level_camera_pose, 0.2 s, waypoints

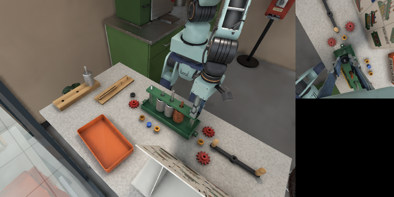R 216 516 398, 0 100 0, -74 0 -67, 29. Base. Camera 671, 2 75 67, 100 -2 0
R554629349500600500426500433029 B500500500

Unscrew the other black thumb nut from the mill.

R554629349500600499469499405000
